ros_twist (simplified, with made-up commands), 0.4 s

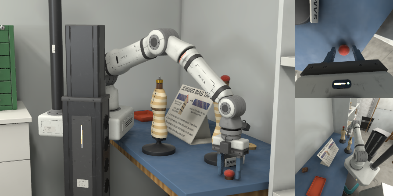R -340 -561 19, 0 0 -100, -47 -88 0, 54. Base. Camera -1707 -551 495, 97 19 -17, 19 -98 1

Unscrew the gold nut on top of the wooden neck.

twist: {linear: {x: -0.001, y: 0.013, z: 0.079}, angular: {x: 0.00, y: 0.00, z: -0.15}}
gripper: {position: 0.054}
cmd_vel: {linear: {x: 0.000, y: 0.000}, angular: {z: 0.000}}
